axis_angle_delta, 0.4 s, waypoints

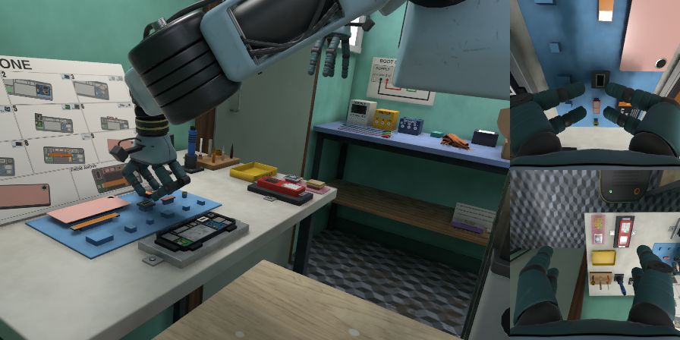R 356 -271 1122, 0 0 -100, 0 100 0, 112, tips 19 -66 131, 19 66 131, -19 66 131, -19 -66 131. L 512 143 844, -1 -10 -99, 100 0 -1, 22, tips 18 19 110, 19 -19 109, -19 -19 109, -19 19 109. Base. Camera -9 659 1119, 49 -83 -26, -84 -53 11

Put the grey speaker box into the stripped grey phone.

right position: 0.0 0.0 0.0
left position: 0.7 -0.3 -1.2; rotation: -0.35 -0.93 0.09 0.7; gripper: 2.2; thumb: 0.0 0.0 0.0; index: 0.0 0.0 0.0; middle: 0.0 0.0 0.0; ring: 0.0 0.0 0.0
base: 0.0 0.0 0.0
